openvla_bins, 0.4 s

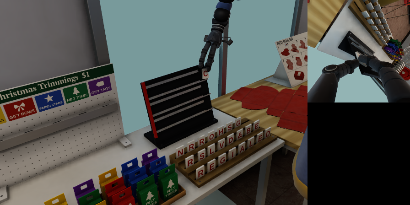R 256 -171 1174, -28 96 3, -34 -7 -94, 22, tips 0 -9 175, 15 8 176, -15 63 178. Camera 627, -9 -90 -43

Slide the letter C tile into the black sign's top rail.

128 128 128 128 128 128 57 128 114 134 128 151 135 128 128 128
